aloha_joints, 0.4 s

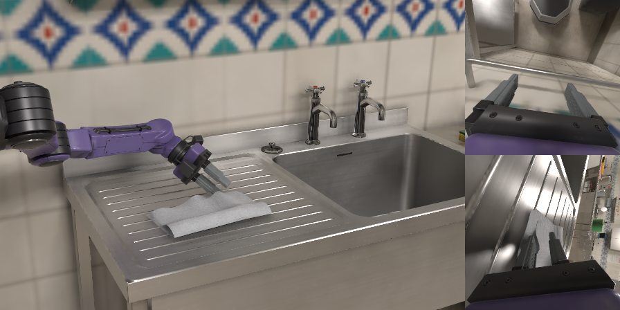R joints 60 8 -92 61 -138 75 -29, 327 -741 34, -58 -58 -57, -40 -41 82, 28. L joints 137 -7 41 56 11 -105 70, 553 -6 351, 0 0 -100, 0 100 0, 94. Torso joints 837. Camera -1068 -110 683, 85 -40 -34, -43 -90 0
[2.396, -0.127, 0.716, 0.970, 0.190, -1.827, 1.230, 1.00, 1.055, 0.146, -1.598, 1.062, -2.400, 1.306, -0.511, 0.30, 0.837]

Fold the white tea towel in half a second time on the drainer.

[2.395, -0.128, 0.716, 0.968, 0.190, -1.828, 1.230, 1.00, 1.047, 0.197, -1.580, 1.050, -2.371, 1.263, -0.527, 0.30, 0.837]
